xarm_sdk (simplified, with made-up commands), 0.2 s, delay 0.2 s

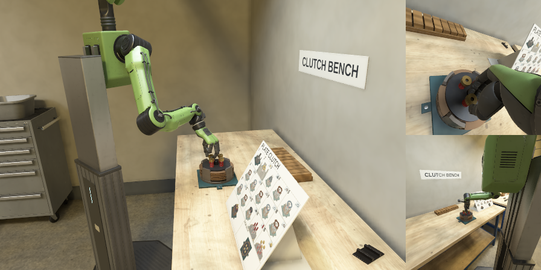R 272 -383 112, -1 11 -99, 10 -99 -11, 15, tips 10 34 122, 24 66 125, 7 63 124, -10 43 56. Base. Camera -658 -1280 646, 67 67 -32, 70 -71 -5
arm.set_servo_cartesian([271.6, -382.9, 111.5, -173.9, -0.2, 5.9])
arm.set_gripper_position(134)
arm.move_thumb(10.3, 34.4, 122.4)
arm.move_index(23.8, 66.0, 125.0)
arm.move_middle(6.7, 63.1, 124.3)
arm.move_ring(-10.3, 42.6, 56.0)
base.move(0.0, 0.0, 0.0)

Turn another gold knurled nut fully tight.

arm.set_servo_cartesian([276.0, -379.2, 110.4, -173.7, -0.5, 3.6])
arm.set_gripper_position(0)
arm.move_thumb(18.6, 63.6, 108.9)
arm.move_index(20.8, 47.5, 118.8)
arm.move_middle(5.7, 46.0, 116.9)
arm.move_ring(-10.3, 42.7, 56.7)
base.move(-0.2, 0.0, 0.0)
